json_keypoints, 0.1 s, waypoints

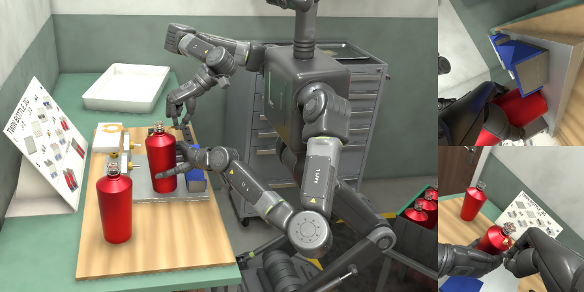R 401 35 217, 14 1 -99, 99 7 14, 0, tips 14 34 124, 17 47 124, 6 44 69, -10 41 61, -21 40 55. L 454 73 100, 93 -12 -34, 14 99 4, 69, tips 17 -4 125, 22 -90 128, 5 -86 126, -13 -90 121, -28 -102 103. Base. Camera 554 1194 762, -21 -86 -46, -98 21 5
{"right": {"points": [383.9, 34.5, 335.7, 390.9, 34.6, 215.5, 410.7, 35.9, 218.3], "thumb": [14.4, 34.3, 124.3], "index": [17.3, 47.0, 124.1], "middle": [6.4, 43.6, 68.5], "ring": [-9.5, 40.9, 61.0], "little": [-21.4, 40.2, 55.3]}, "left": {"points": [342.3, 87.5, 140.7, 460.7, 117.3, 102.1, 448.0, 28.9, 98.2], "thumb": [16.7, -3.7, 125.4], "index": [21.7, -89.9, 127.8], "middle": [4.7, -86.2, 126.4], "ring": [-12.6, -89.7, 121.4], "little": [-27.7, -102.2, 103.4]}, "base": [0.0, 0.0, 0.000]}

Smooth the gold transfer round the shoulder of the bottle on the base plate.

{"right": {"points": [387.7, 23.7, 335.0, 394.9, 23.9, 214.8, 414.7, 25.4, 217.7], "thumb": [15.0, 38.7, 122.7], "index": [17.3, 44.2, 123.3], "middle": [6.4, 43.6, 68.4], "ring": [-9.6, 41.0, 61.6], "little": [-21.2, 40.2, 55.3]}, "left": {"points": [342.1, 88.1, 142.0, 459.5, 110.7, 102.9, 448.8, 36.8, 99.6], "thumb": [13.7, -53.7, 116.4], "index": [19.7, -67.9, 128.7], "middle": [4.7, -64.3, 121.3], "ring": [-12.6, -89.5, 121.4], "little": [-26.8, -101.2, 104.4]}, "base": [0.0, -0.1, 0.000]}
